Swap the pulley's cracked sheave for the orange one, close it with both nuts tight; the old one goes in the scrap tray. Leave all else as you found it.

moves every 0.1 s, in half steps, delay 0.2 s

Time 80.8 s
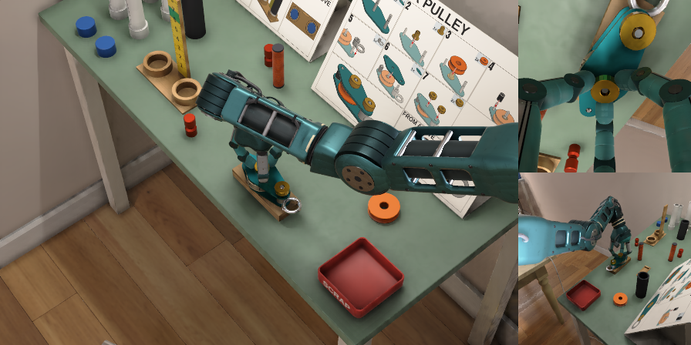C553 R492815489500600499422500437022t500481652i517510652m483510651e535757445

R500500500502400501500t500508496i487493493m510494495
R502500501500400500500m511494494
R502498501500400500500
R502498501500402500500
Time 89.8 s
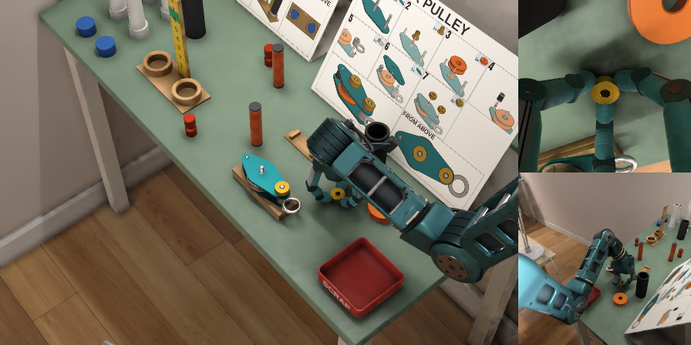C553 R527828482500600499469500405021t500482651i517510652m483510652e572790428

Rt500502499i497498499m503498499
Rt500499500i501500500m499500500
Rt500499500i501501500
Rt500498500i502501500m498501500
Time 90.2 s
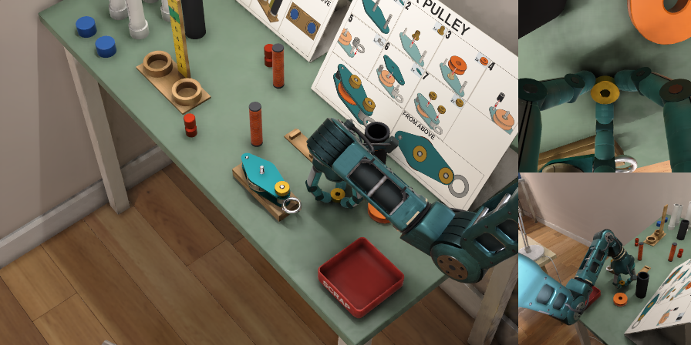C553 R527828482500600500469500405023t500481652i517510652m483510652e572790428

Rt500498500i502501500m498501500
Rt500495500i504503500m495503500
Rt500494500i505503500m494503500
Rt500494500
Rt500495501m498501501
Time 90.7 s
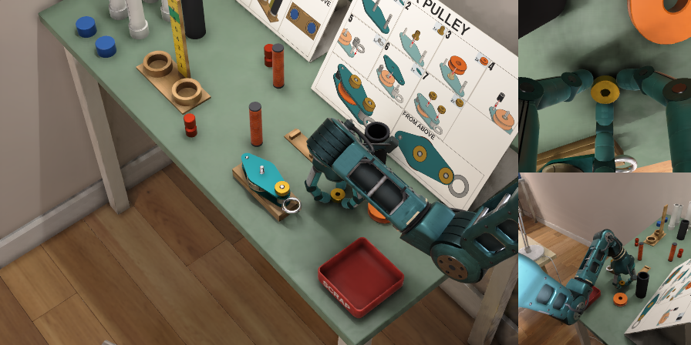C553 R527828482500600500469500405028t500478652i520511652m481511652e572790428

Rt500498501i501501501
R500494500i499500500
R500486500t500505499i494496498m506497498
R500472500t500501500i500500501m499500500
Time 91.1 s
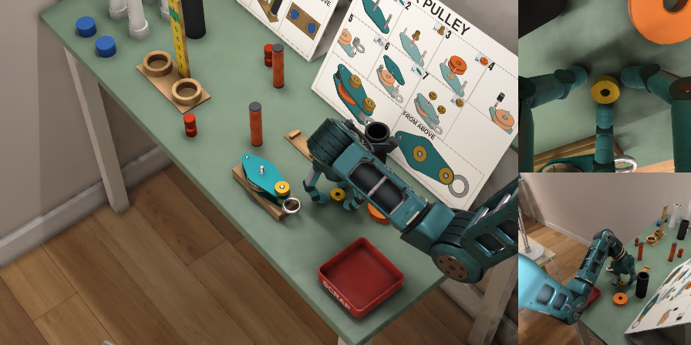C553 R527828482500600500469500405038t500472652i523514652m477513652e572790428

R498460499i502501501
R493454500500496500500m497502501
R484454498500490500500t500497500i503502500m497502500
R471460495500480500500t500497500i503502500
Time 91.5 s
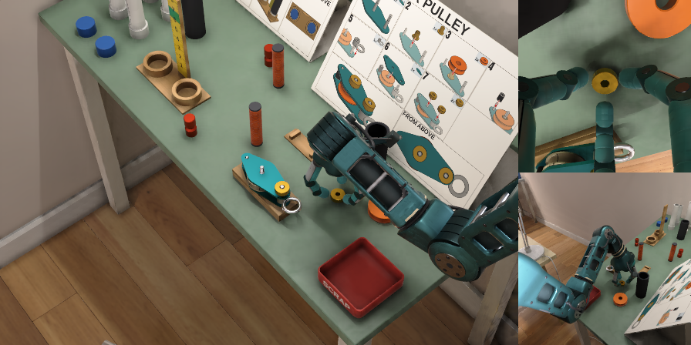C553 R527823482500600500469500405035t500474652i522513652m478513652e571789429

R458466493500472500500i502501500m498501500
R448470493500466500500
R443472492500464500500
R442472490500464500500
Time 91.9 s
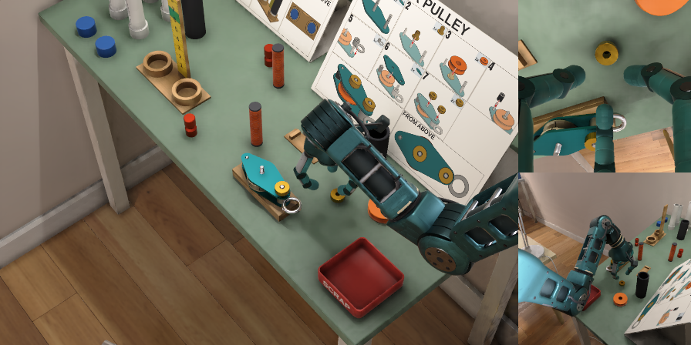C553 R521815481500600500481500402042t500470652i526515653m475514652e566787430

R442472490500464500500
R446472491502466501500
R452476493500468503500
R464482495499476502500
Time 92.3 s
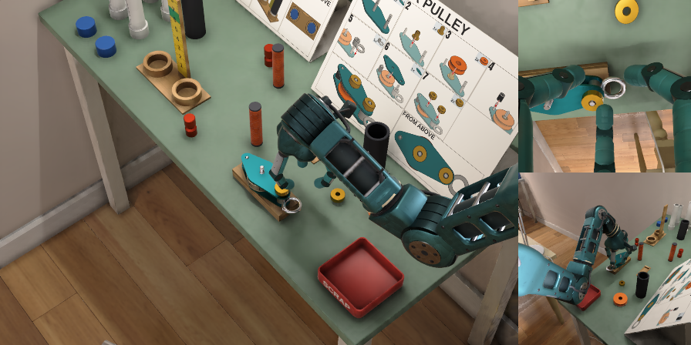C553 R509809479500600500507500400043t500470652i526515653m475515652e560783432

R475488496500486500500
R488494499500492500500
hold
hold
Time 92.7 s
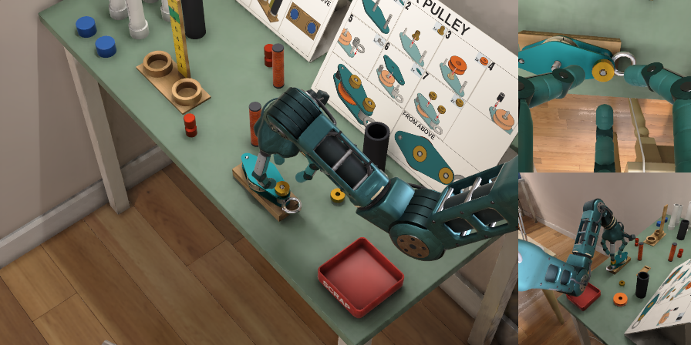C553 R501805478500600500524500403043t500470652i526515653m475515652e555781433

hold
hold
R500502500
Re504494498
Re508486496
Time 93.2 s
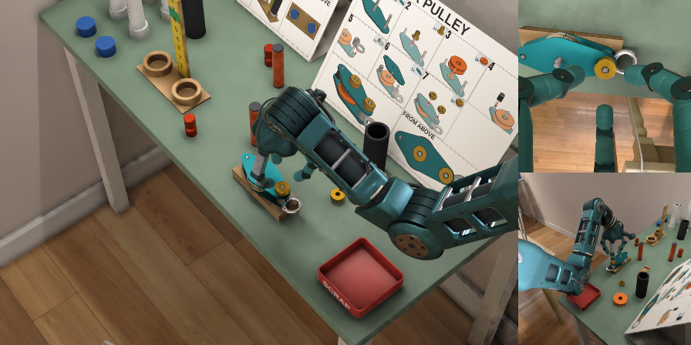C553 R501805478500600500526500403043t500470652i526515653m475515652e555781433

Re510480493
Re513476493
Re513472493
Re515470491
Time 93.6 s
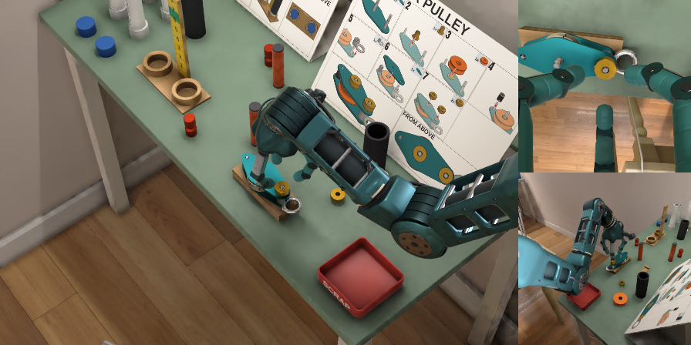C553 R501805478500600500526500403043t500470652i526515653m475515652e556778432

Re513468493
Re513466493
Re513466493
Re510468493
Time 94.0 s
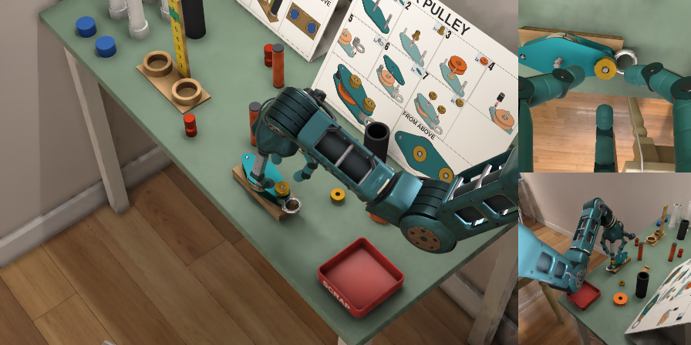C553 R501805478500600500526500403043t500470652i526515653m475515652e559772431

Re509472495
Re506476495
R500498500e505482496
Re504488498
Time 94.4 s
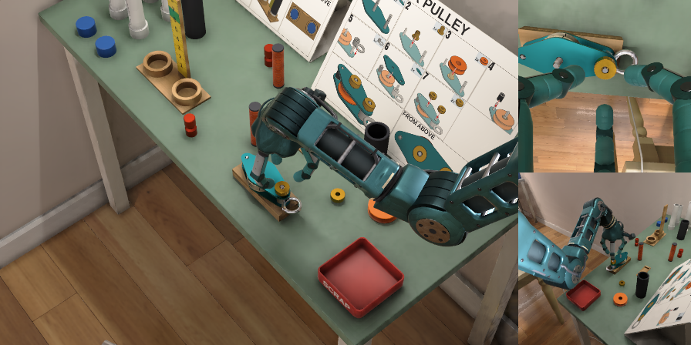C553 R501805478500600500526500403043t500470652i526515653m475515652e561765430

hold
hold
hold
R500500500500506500500
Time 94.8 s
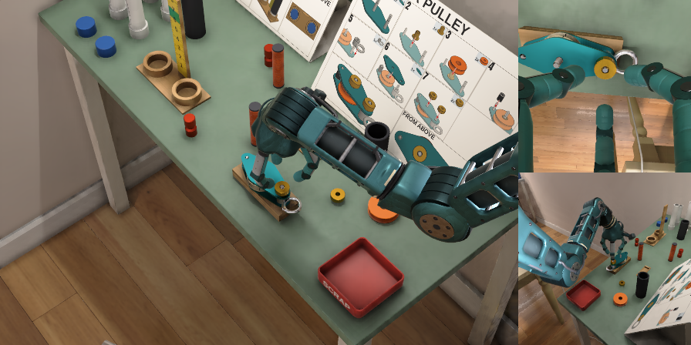C553 R501805478500600500526500403043t500470652i526515653m475515652e562762429

R500502500500510500500
R500502500500518500500
R500504500500526500500
R500506500500532500500
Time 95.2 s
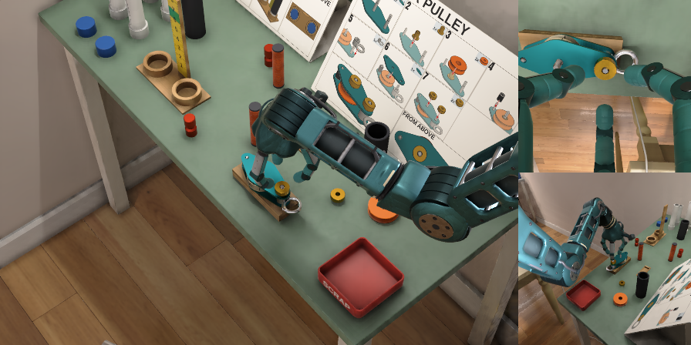C553 R501805478500600500521500402043t500470652i526515653m475515652e561762429

R500508500500534500500
R500512500500530500500
R500516500500524500500
R500524500500514500500
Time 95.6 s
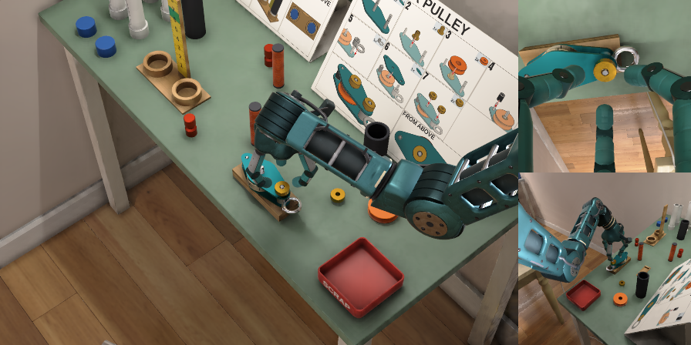C553 R501806478500600500499500400043t500470652i526515653m475515652e559761430

R500528500500506500500
R501530498
R501530498
R500522500
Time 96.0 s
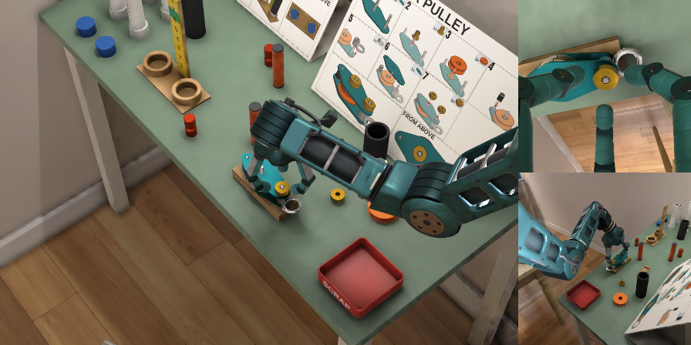C553 R501812478500600500489500401043t500470652i526515653m475515652e558760430

R500514500500504500500t500503500i497498500m502499500
R500506500500520500500t500502499i497498499m502499499
R500502500500540500500t500506498i492496497m507496498
R497500500500566500500t500500501i499500500m500500501
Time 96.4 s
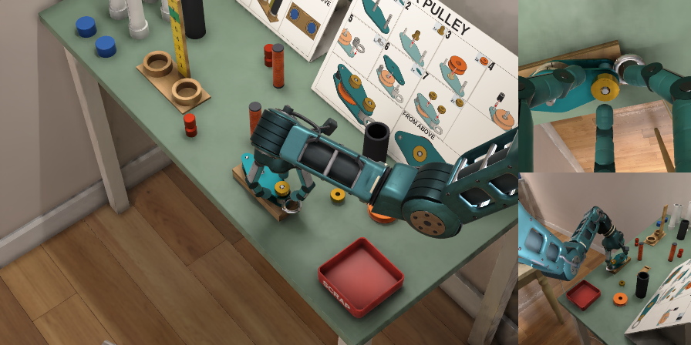C553 R501816478500600500487500401040t500472652i524514653m475514652e558760430

R497498500500586500500t500503500i496498499m504498499
R500498500500596500500t500499501i502501501m499501501
R502498501500598500500t500501500
R502500501498598499500i502501501
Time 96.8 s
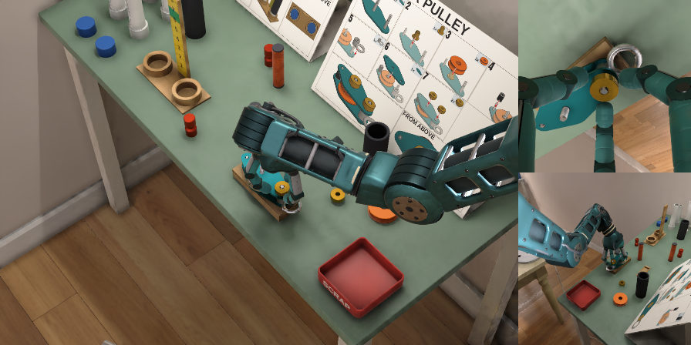C553 R501816478499600500441500419033t500474652i520512651m479512652e551755433

R499498502498596499500
R499498502500578497500
R502498501501558498500
R502500501500532500500
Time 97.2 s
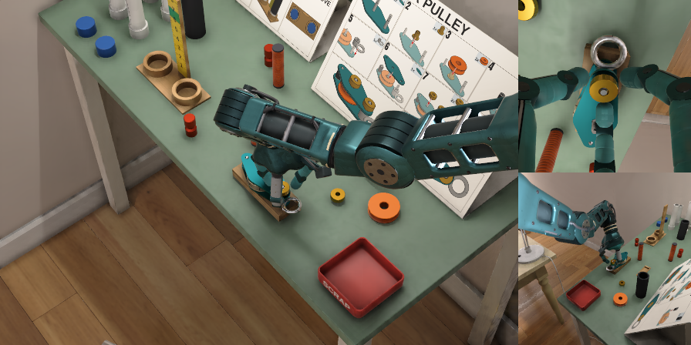C553 R501816478500600500403500474035t500475652i522513652m478513652e541744441

hold
R500498500
hold
hold
